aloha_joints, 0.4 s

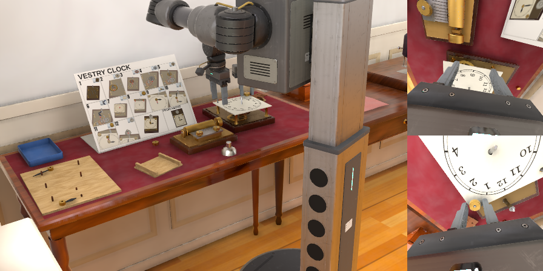R joints 97 34 -124 121 -61 -10 -151, 423 -254 91, 1 -1 -100, 60 80 0, 33. L joints 94 -10 -110 96 -66 2 84, 414 -70 120, -1 -6 -100, 93 -36 1, 70. Torso joints 765. Base. Camera -760 1301 738, 62 -68 -39, -75 -66 -5
[1.643, -0.172, -1.917, 1.669, -1.147, 0.028, 1.473, 0.64, 1.694, 0.602, -2.170, 2.114, -1.065, -0.182, -2.632, 0.30, 0.765, 0.000, 0.000, 0.000]

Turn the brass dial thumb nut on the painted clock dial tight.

[1.645, -0.170, -1.915, 1.671, -1.148, 0.030, 1.473, 0.64, 1.679, 0.604, -2.141, 2.108, -1.094, -0.176, -1.781, 0.00, 0.764, 0.000, 0.000, 0.000]
